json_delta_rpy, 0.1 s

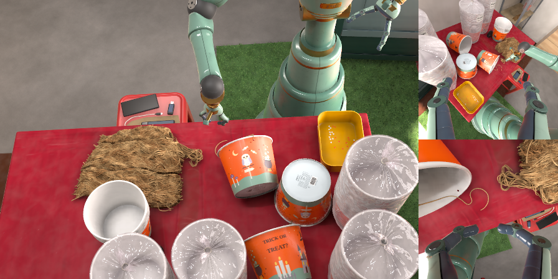R 309 -353 145, 7 -3 -100, -32 -95 1, 20, tips 0 -16 85, 0 15 85. L 306 30 513, 37 -64 -68, -75 -63 18, 83, tips 0 50 96, 0 -49 97. Camera 1106 -288 1450, -49 -5 -87, 2 100 -7

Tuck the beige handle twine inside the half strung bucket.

{"right": {"position": {"x": 0.0, "y": 0.0, "z": -3.7}}, "left": {"position": {"x": 0.2, "y": -0.1, "z": -4.0}}}
